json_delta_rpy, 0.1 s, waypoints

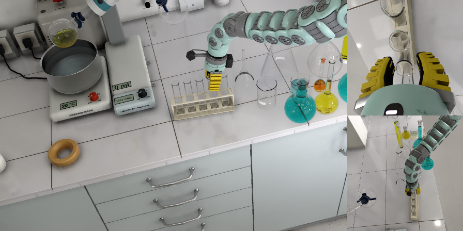R 270 -456 135, 14 -17 -98, -77 -64 0, 44. Camera 1200 199 1214, -50 -47 -73, -55 82 -15

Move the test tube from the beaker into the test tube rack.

{"arm": {"position": {"x": 0.0, "y": -0.1, "z": 3.1}, "rotation": {"roll": 0.1, "pitch": 0.0, "yaw": -0.1}, "grip": 0.80}}
